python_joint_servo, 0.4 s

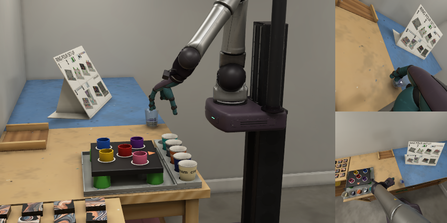R joints -81 9 -42 126 -39 58 109, 359 107 948, -7 -9 -99, 67 -74 2, 90, tips 15 -6 125, 24 99 126, 6 100 125, -10 40 66, -22 39 60. Torso joints 629. Base. Camera 686 1822 1399, -19 -95 -25, -98 19 1
arm.servo_j([-1.406, 0.165, -0.732, 2.193, -0.678, 1.008, 1.900])
arm.gripper.move(0.090)
arm.move_thumb(0.015, -0.006, 0.125)
arm.move_index(0.024, 0.099, 0.126)
arm.move_middle(0.006, 0.100, 0.125)
arm.move_ring(-0.010, 0.040, 0.066)
arm.move_little(-0.022, 0.039, 0.060)
torso.move(0.629)
base.move(0.000, 0.000, 0.000)

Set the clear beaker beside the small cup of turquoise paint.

arm.servo_j([-1.197, -0.005, -0.912, 2.316, -0.881, 0.873, 1.898])
arm.gripper.move(0.091)
arm.move_thumb(0.015, -0.006, 0.124)
arm.move_index(0.023, 0.098, 0.125)
arm.move_ring(-0.010, 0.040, 0.065)
arm.move_little(-0.021, 0.039, 0.060)
